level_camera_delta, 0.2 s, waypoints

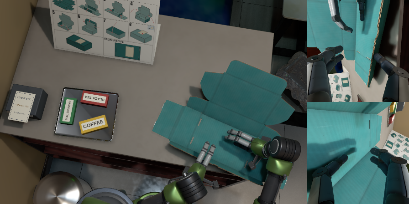R 311 1323 257, -69 61 39, -54 -79 28, 54, tips 0 -33 145, 12 38 147, -12 38 147. L 191 1269 196, 41 55 73, -27 84 -48, 73, tips 0 48 145, 12 -43 146, -12 -43 146. Base. Camera 1365, 0 96 29, 100 0 0

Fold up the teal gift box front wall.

R498507499499500502522t500478500i500501500m500501500 L515496531500500500482t500491501i500500500m500500500 B500500500
